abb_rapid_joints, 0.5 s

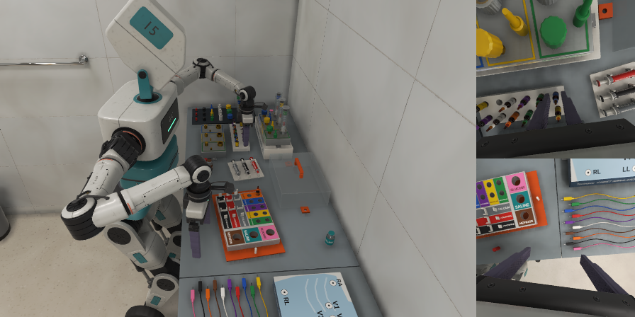R joints 130 84 -116 122 -79 99 -142, 340 -379 168, 0 0 -100, 0 -100 0, 128. L joints 91 77 -99 113 -93 82 -130, 391 379 44, 0 0 -100, 23 -97 0, 29. Torso joints 342. Base. Camera 534 -1110 994, -10 81 -58, 99 13 2
T_ROB_R: MoveAbsJ [130.3,83.6,-116.3,122.0,-79.0,99.4,-141.7], vmax, fine, tool0;
T_ROB_R: g_MoveTo 128.0;
T_ROB_L: MoveAbsJ [90.6,76.8,-99.0,113.0,-93.3,82.4,-130.5], vmax, fine, tool0;
T_ROB_L: g_MoveTo 29.0;
Set_torso [342.2];
Set_base [0.0,0.0,0.0];

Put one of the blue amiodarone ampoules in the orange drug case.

T_ROB_L: g_MoveTo 12.0;
